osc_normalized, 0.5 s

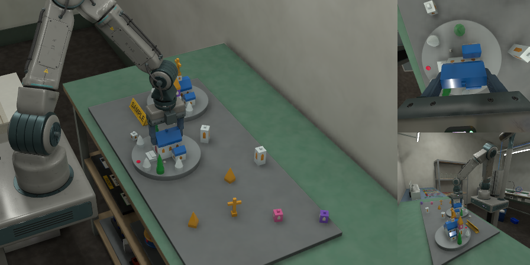R 459 51 919, 1 1 -100, 100 1 1, 79. Base. Camera -89 -1307 2052, 35 71 -61, 90 -44 0

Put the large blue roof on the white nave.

[0.001, 0.000, -0.035, 0.000, 0.000, 0.000, -0.25, 0.000, 0.000, 0.000]
